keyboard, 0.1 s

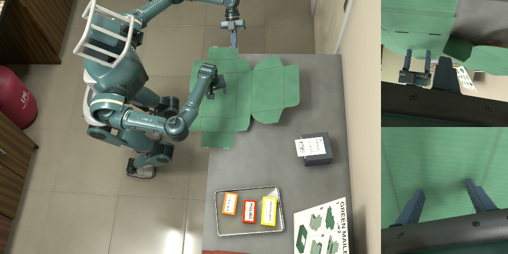R -91 1746 1031, 9 100 4, -97 9 -21, 70. L 6 1675 1243, 1 61 -79, 98 -16 -12, 0. Base. Camera 2591, -11 89 44, 99 12 0

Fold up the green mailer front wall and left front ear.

R> d4 r2 s6 e1 j1 x26 L> a10 r1 s4 i2 e1 l1
